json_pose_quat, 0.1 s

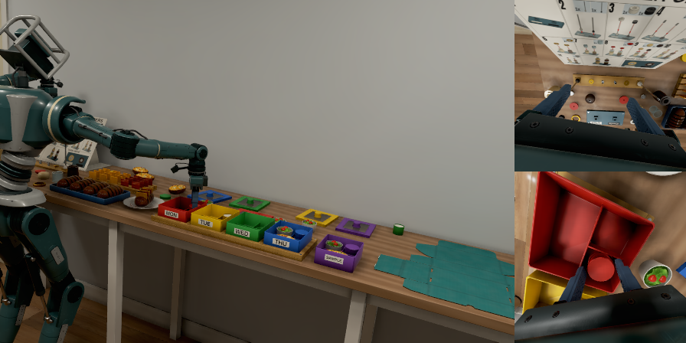R 265 -647 54, 1 0 -100, 81 58 1, 53. L 498 421 279, 1 0 -100, -18 -98 0, 102. Base. Camera -1137 -1496 585, 90 38 -23, 41 -91 10
{"right": {"position": [0.265, -0.647, 0.054], "rotation": [0.003, 0.456, 0.890, 0.002], "gripper": 0.053}, "left": {"position": [0.498, 0.421, 0.279], "rotation": [0.000, 0.996, -0.090, 0.003], "gripper": 0.102}, "base": [0.000, 0.000, 0.000]}

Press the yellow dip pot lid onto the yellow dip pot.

{"right": {"position": [0.265, -0.647, 0.071]}}
